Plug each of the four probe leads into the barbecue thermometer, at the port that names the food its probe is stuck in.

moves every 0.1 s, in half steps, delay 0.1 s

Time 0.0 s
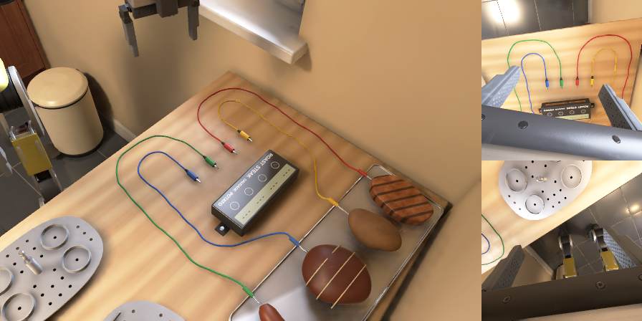C553 R407627333500600500413500450110e336584328 L475616410500600500587500549110e447574475

hold
B505500500
B518500500
B530500500
B533500500
B523500500
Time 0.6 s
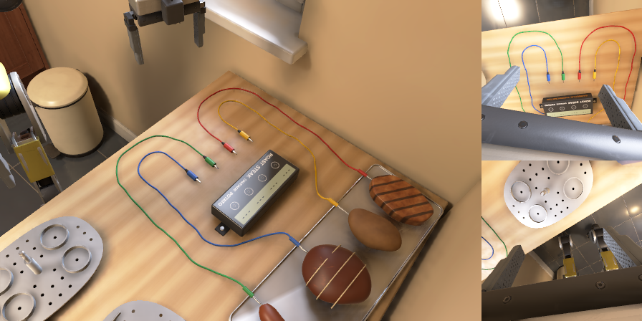C553 R410627327500600500413500450110e339583322 L478616404500600500587500549110e450574470

hold
hold
hold
hold
hold
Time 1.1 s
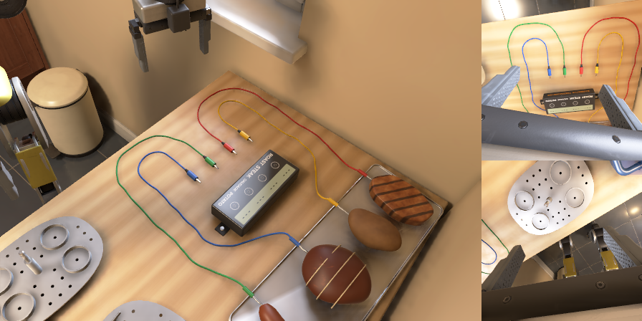C553 R413627322500600500413500450110e342584317 L481616399500600500587500550110e453574464

hold
L501508496498514496460
L502518489495530494460
L506530485492550487460
L509542477491568482460
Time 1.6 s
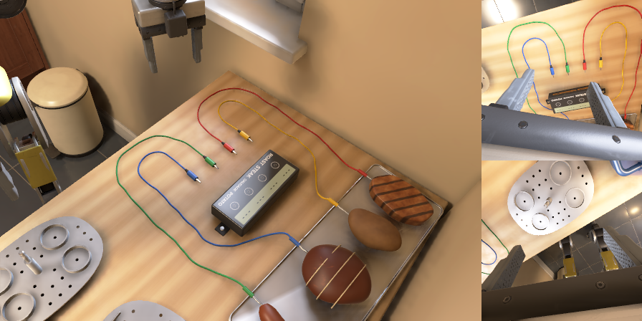C553 R413627322500600500413500450110e342584317 L481619398504600497593498536065e454576465

L509550472491582477467e507546515
L509554470493588471500e498528518
L509554470497590466500e492512519
L509554470499590463500e489500516
L509554470503590461500e489492512
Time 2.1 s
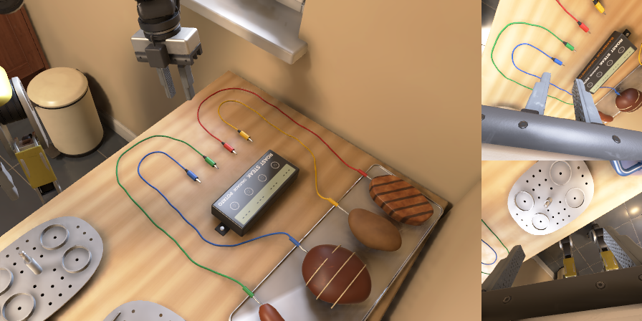C553 R413627322500600500413500450110e342583317 L484633390521596482588473461032e455586469

L509552470507588458500
L509552470509586455500
L509554470511584452500
L509552470516580448500
L509552470518578445500
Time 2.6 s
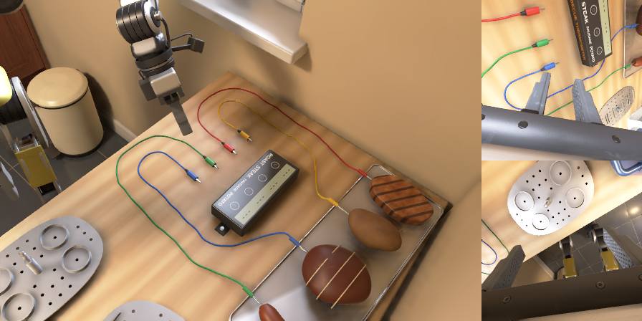C553 R413627322500600500413500450110e342583317 L486647381538586465516457411032e454585471

L509554472522576443500
L508556474524570441500
L506558480522560447500
L505558489518548456500
L502546497514532469500
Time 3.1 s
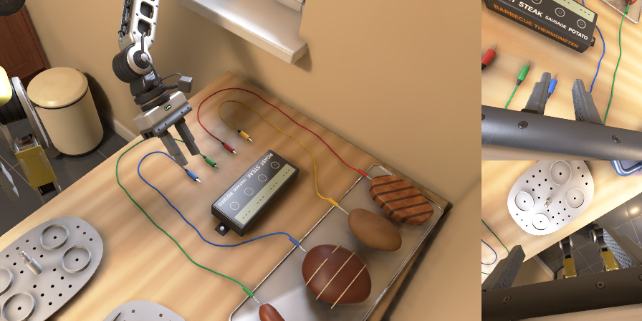C553 R413627322500600500413500450110e342583317 L488662375551571452443487419032e458591466

L501532498510520478500
L500516500505510489500
L502504501
hold
hold
L501514498
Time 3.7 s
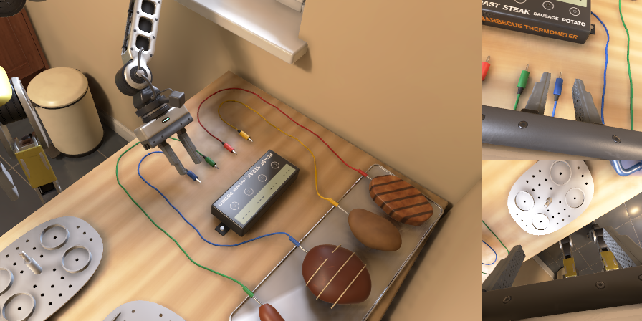C553 R413627322500600500413500450110e342583317 L488668374554567449432500427032e459596465

L503528499500502500500
L502532501
L499526502
L497514501
L500504500
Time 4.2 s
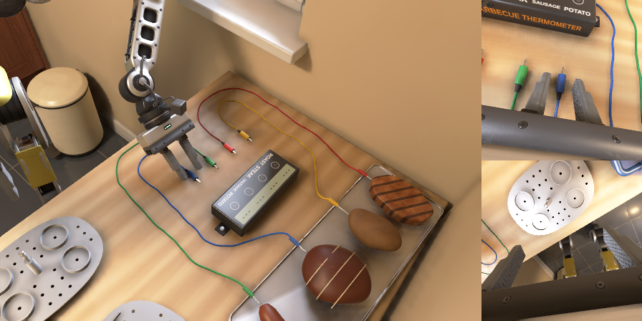C553 R413627322500600500413500450110e342583317 L489674374553567449431500428032e460599464

hold
L500500500500500500468
hold
hold
hold
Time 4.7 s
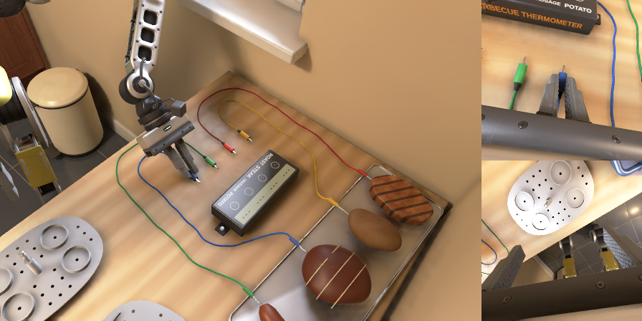C553 R413627322500600500413500450110e342583317 L488675374554567449431500428011e460600464

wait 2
L502482501
L504466501496496502500
L516460501484482516500
L529466503471466531500
L541472504461454543500
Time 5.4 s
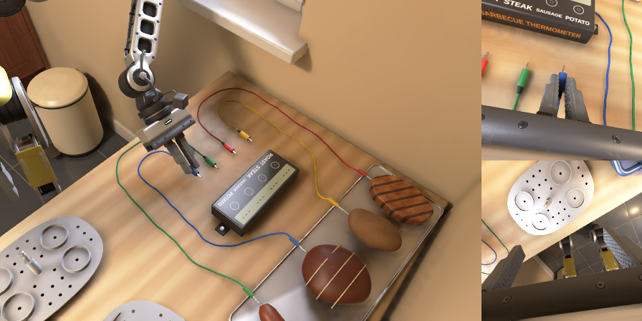C553 R413627322500600500413500450110e342583317 L490669375553567449436493424011e459596465

L550474505456446550500
L552476506455442552500
L552476506457442553500
L552476506457442553500
L552476506458442554500
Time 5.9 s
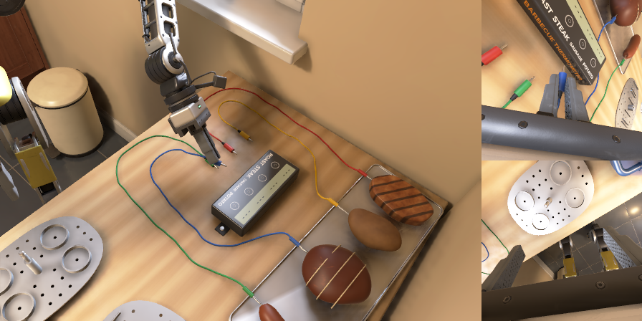C553 R413627322500600500413500450110e342583317 L503662376548570447492443418011e458591467

L550478505458440554500e501512503
L550478505460440555500
L550478505462440556500
L552476506462440556500
L549476507462438556500
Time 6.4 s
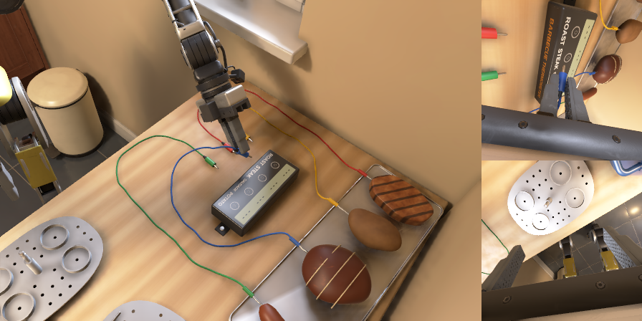C553 R413627322500600500413500450110e342583317 L517656378542572444563433461011e458594467

L549476507464438556500
L550480505466438557500
L548488504467440555500
L536512500472448548500
L524534497478456539500
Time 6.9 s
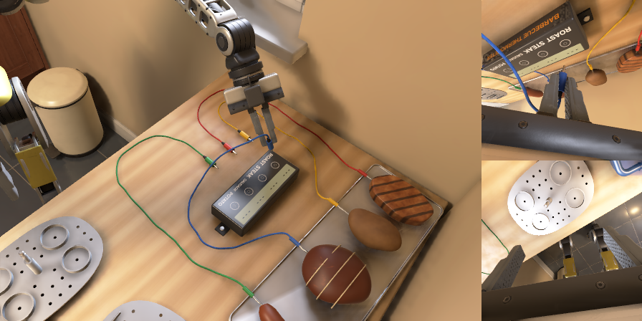C553 R413627322500600500413500450110e342583317 L530650379536573442593475526011e461601463

L513540495486470527500
L507532497491482516500
L503516499495492507500
L500506500499498502500
L500500500
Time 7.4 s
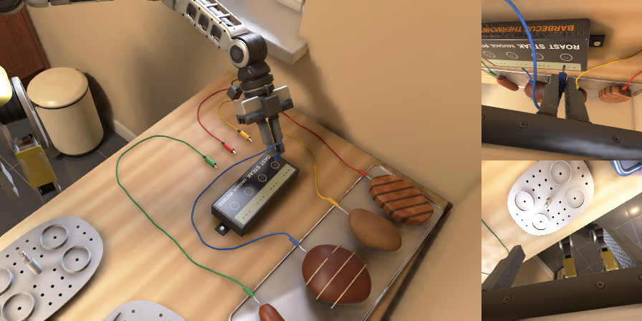C553 R413627322500600500413500450110e342583317 L534658378533574442586501550011e463608459

hold
hold
L500504500
L500510500
L500514500
L500512500
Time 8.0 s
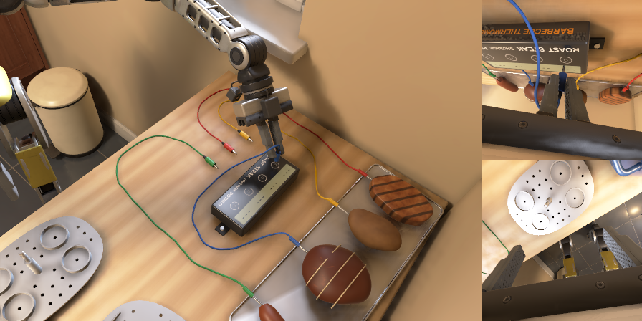C553 R413627322500600500413500450110e342583317 L534659378533574442587501550011e463608459

L499512502
L499514502
L499516502
L497518501
L497522501502500501500
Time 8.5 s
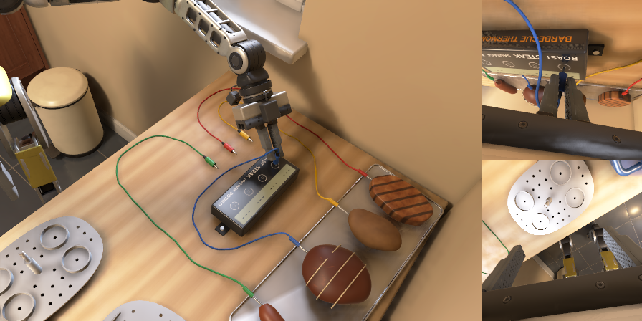C553 R413627322500600500413500450110e342583317 L534662379534573441586500550011e463609459

L497524501
L496526502
L496530502
L495534504
hold
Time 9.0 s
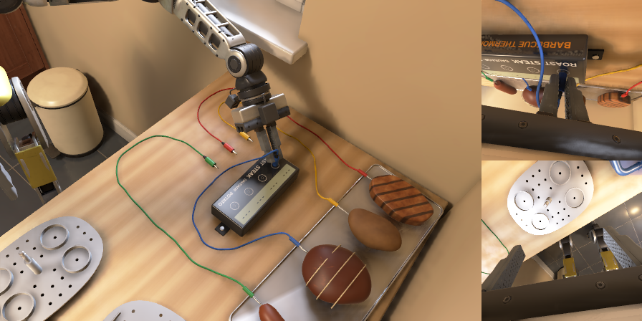C553 R413627322500600500413500450110e342583317 L533664379535572441586500551011e463609459

L497512501
L498500499
L499496497
hold
hold
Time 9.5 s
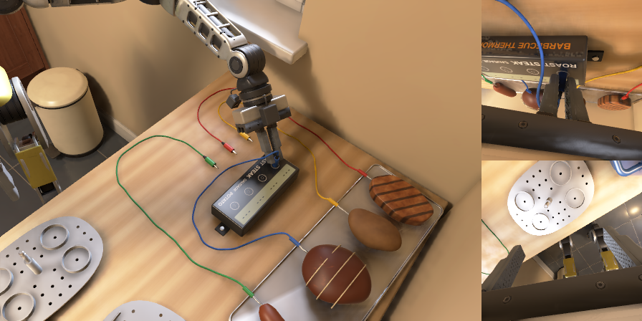C553 R413628322500600500413500450110e342584317 L534664379534574442586500550011e463609458

hold
L498496499500500500516
hold
hold
hold
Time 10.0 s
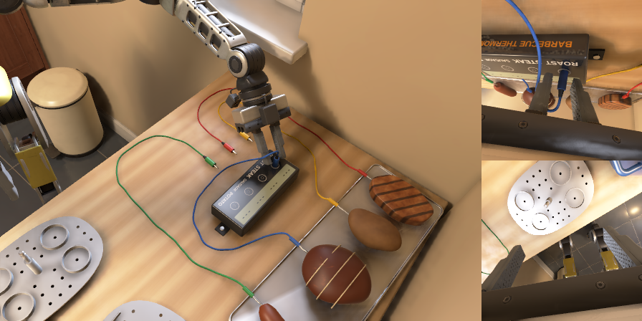C553 R413627322500600500413500450110e342583317 L533664378534574442586500550027e463609458

L501500503
L495486511
L489472519500502500506
L482462529503508492500
L479460534510518482500
L482474534518536466500
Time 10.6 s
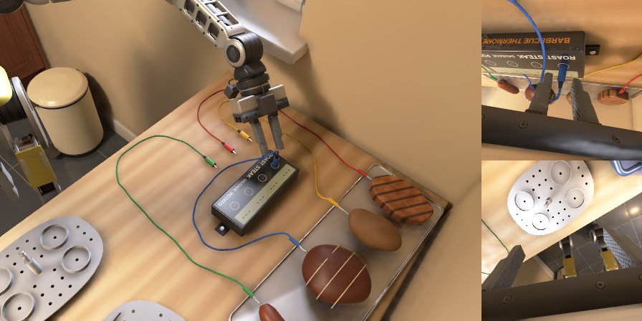C553 R413627322500600500413500450110e342583317 L531659382534574442588498548027e461603462

L482492529528554452500
L484504528534564443500
L485504526536566440500
L486504524538564441500
L486504524541564441500
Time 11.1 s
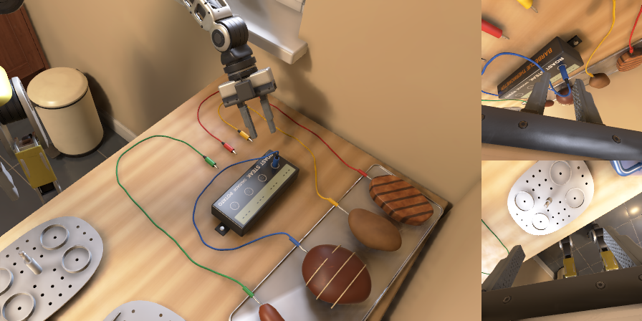C553 R413627322500600500413500450110e342583317 L526656390539573443587451498033e457591469

L485506526541564441500
L485506526541564443500
L486504527544564443500
L485504526544562443500
L485506526544562443500
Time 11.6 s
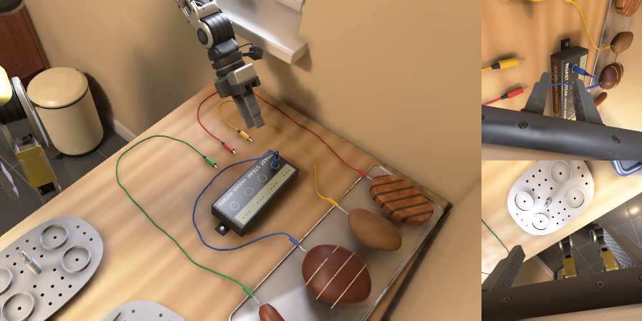C553 R413627322500600500413500450110e342583317 L523657397545571446531431435033e452586473

L485506526546562444500
L486508524547562445500
L487516523549560446500
L491532516543552452500
L495544507534542461500
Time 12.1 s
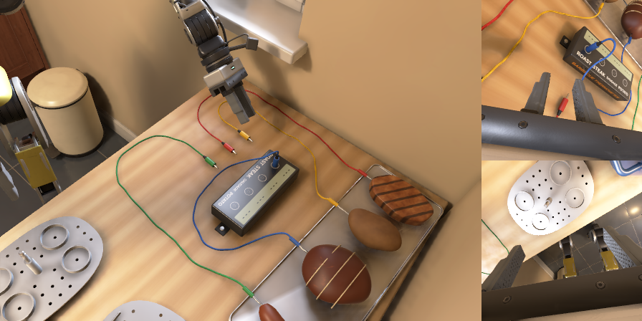C553 R413627322500600500413500450110e342583317 L519659404551568448456470416033e449581475

L499544502526530472500
L500532500517520482500
L500516500508510491500
hold
hold
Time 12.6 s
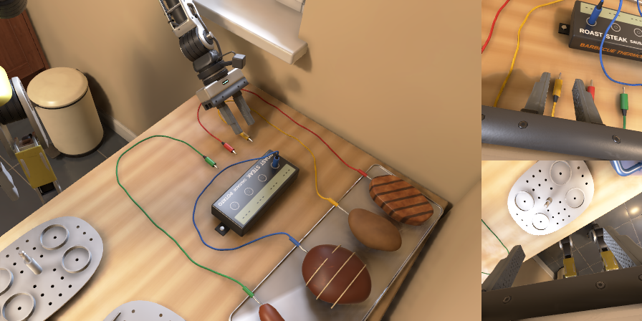C553 R413627322500600500413500450110e342583317 L518668405554567449431500427033e450590477

hold
L500488500500498500540
L500474500500500500540
L499470502500500500540
L500474500
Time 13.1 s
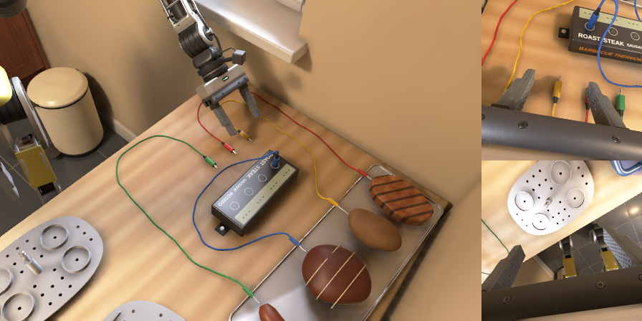C553 R413627322500600500413500450110e342583317 L518666405555567449432500427073e449587477

hold
L500496500
hold
L500498500
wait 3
L500514500500500500460
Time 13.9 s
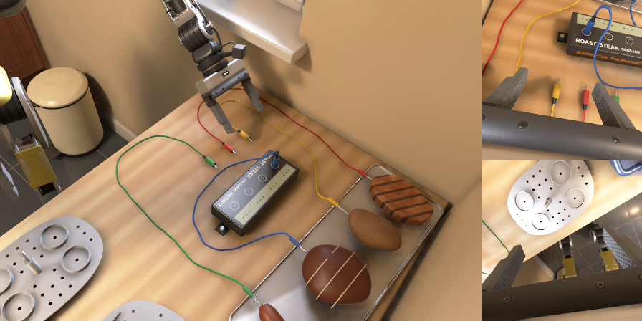C553 R413627322500600500413500450110e342583317 L518662405555567449432500427091e449584477

L500526500500500500460
L500530500499502502460
L500526500499502502482
L500516500
hold
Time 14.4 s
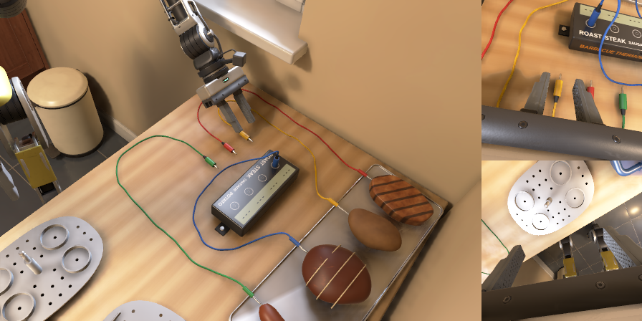C553 R413627322500600500413500450110e342583317 L518668405554567449431499427033e450588477

L500500500
hold
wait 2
L500488500500500500540
L500474500501500498540
L500470500501500498540
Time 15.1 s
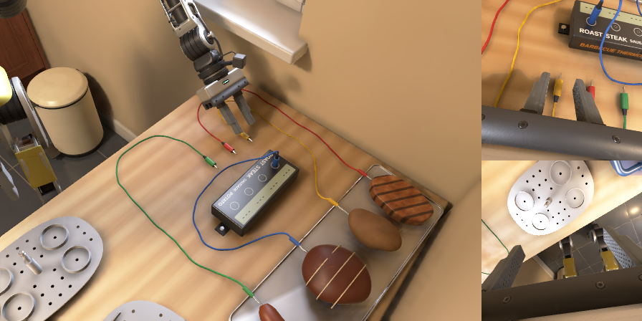C553 R413627322500600500413500450110e342583317 L518668405554567448431499427048e450588477

L500474500500500500518
L500484500
hold
hold
hold
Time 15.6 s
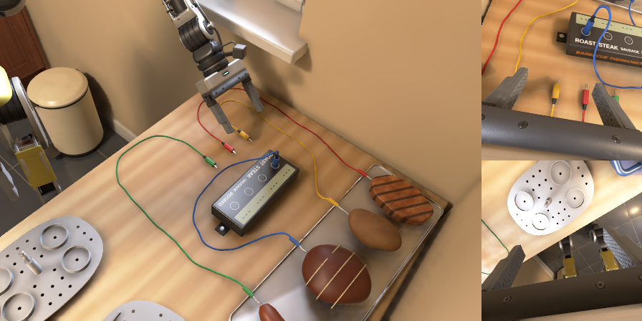C553 R413627322500600500413500450110e342583317 L518662405554567449431500427091e449583476

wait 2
L500514500500500500460
L500526500500500500460
L500530500500500500460
L500526500500500500475
L500516500
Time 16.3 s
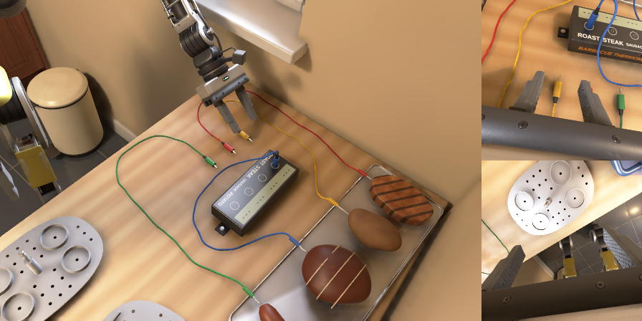C553 R413627322500600500413500450110e342583317 L518667405554567449431500428049e450587477

hold
hold
hold
L500486500500500500540
L500474500500500500540e494482501
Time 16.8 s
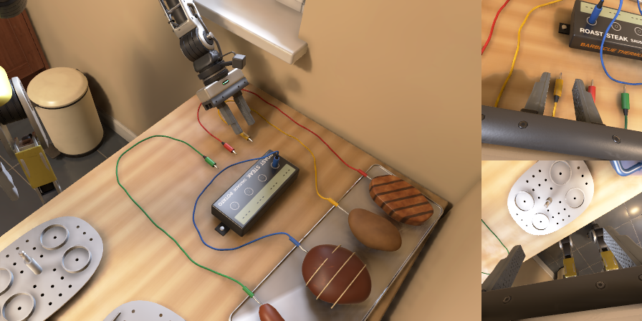C553 R413627322500600500413500450110e342583317 L518668405554567449431500427034e450589477

L499470502500500500540
L500474500500500500518
L500484500
hold
hold
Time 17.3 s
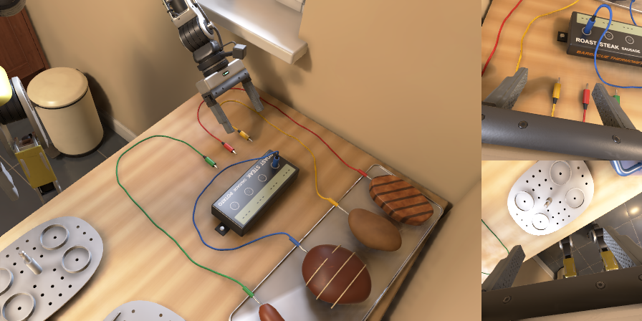C553 R413627322500600500413500450110e342583317 L518662405554567449431500427091e449584477

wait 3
L501514498500500500460
L501526498500500500460
L500530500500500500460
L499526502500500500475
L500516500
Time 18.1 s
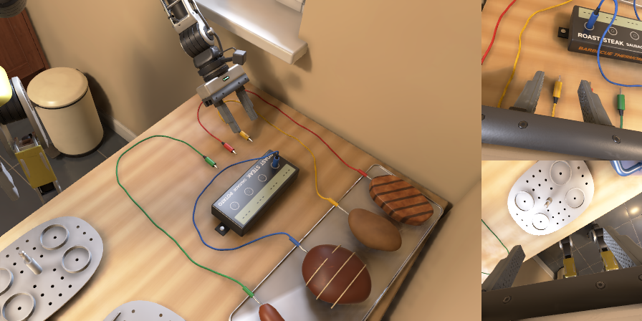C553 R413627322500600500413500450110e342583317 L518667405554567449431500427049e450588477

hold
hold
hold
L498514499
L498528499
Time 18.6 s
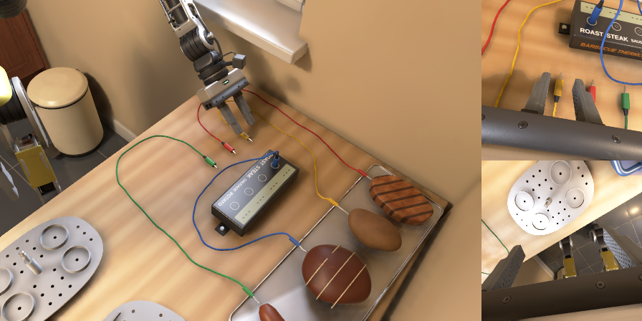C553 R413627322500600500413500450110e342583317 L518669405554567449431500427032e450590477

L500530500
L499524502
L499514502
L500504500
hold
